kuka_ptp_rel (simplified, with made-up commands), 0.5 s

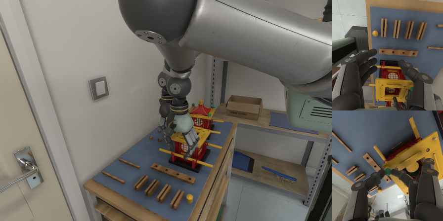R joints 111 -12 -120 76 -63 28 -61, 520 91 176, -1 -5 -100, -51 -86 5, 12, tips 0 -15 144, 23 86 142, 0 15 146, -23 78 145. L joints 119 43 -123 128 -68 9 -9, 419 209 188, 0 0 -100, 100 0 0, 49, tips 0 34 145, 23 -33 147, 0 -32 147, -23 -32 147. Torso joints 790. Base. Camera 188 670 556, 48 -79 -39, -86 -51 -5

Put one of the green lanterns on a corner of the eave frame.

R: PTP_REL {A1 -0.84, A2 -0.35, A3 -0.41, A4 -0.42, A5 0.38, A6 -0.54, A7 0.06}
R: GRIP(0.3)
L: PTP_REL {A1 0.01, A2 0.06, A3 -0.02, A4 0.00, A5 0.01, A6 -0.01, A7 -0.06}
L: GRIP(49.2)
